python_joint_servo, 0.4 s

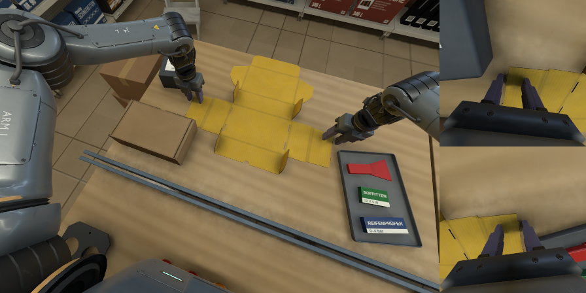R joints 103 32 -124 70 -64 24 -51, 602 -286 879, 0 11 -99, 1 -99 -11, 40. L joints 103 31 -125 73 -62 23 -46, 595 266 877, 0 -10 -99, 0 -99 10, 40. Torso joints 359. Base. Camera 212 19 1466, 34 12 -93, 34 -94 0
right.servo_j([1.793, 0.561, -2.164, 1.224, -1.111, 0.418, -0.883])
right.gripper.move(0.040)
left.servo_j([1.805, 0.545, -2.175, 1.279, -1.089, 0.405, -0.803])
left.gripper.move(0.040)
torso.move(0.359)
base.move(0.000, 0.000, 0.000)

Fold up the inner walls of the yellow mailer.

right.servo_j([1.786, 0.555, -2.158, 1.228, -1.108, 0.410, -0.872])
left.servo_j([1.797, 0.534, -2.168, 1.279, -1.086, 0.399, -0.790])
